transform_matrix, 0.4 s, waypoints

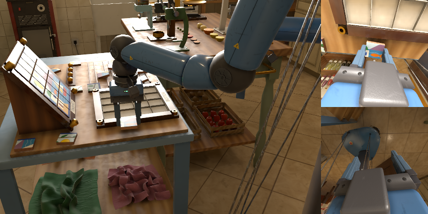R 192 -222 939, 0 0 -100, 0 -100 0, 94. L 486 104 930, 0 1 -100, -86 -50 0, 49. Base. Camera 91 830 1399, 33 -82 -46, -93 -36 -1
right matrix: 1.000 0.000 -0.001 0.192 0.000 -1.000 0.000 -0.222 -0.001 0.000 -1.000 0.939; gripper: 0.094
left matrix: 0.505 -0.863 0.000 0.486 -0.863 -0.505 0.006 0.104 -0.005 -0.003 -1.000 0.930; gripper: 0.049
base: 0.000 0.000 0.000

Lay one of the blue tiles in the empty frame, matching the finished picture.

right matrix: 1.000 0.000 0.000 0.192 0.000 -1.000 0.000 -0.222 0.000 0.000 -1.000 0.938
left matrix: 0.881 -0.473 0.001 0.495 -0.473 -0.881 -0.002 0.054 0.002 0.001 -1.000 0.950; gripper: 0.046
